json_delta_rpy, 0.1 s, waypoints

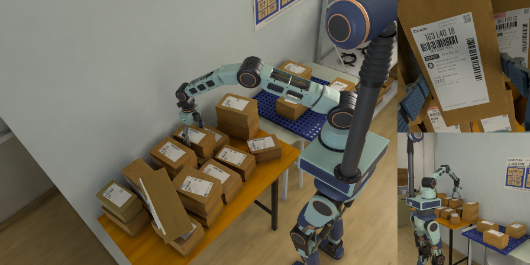R 635 253 928, 1 0 -100, 18 -98 0, 108. Base. Camera -325 888 2027, 60 -41 -68, -68 -72 -16

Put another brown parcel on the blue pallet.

{"arm": {"position": {"x": 0.0, "y": 0.0, "z": 8.0}, "rotation": {"roll": -0.1, "pitch": -0.2, "yaw": 0.6}, "grip": 0.75}, "base": {"forward": 0.7, "left": -0.5, "turn_left": 0.0}}
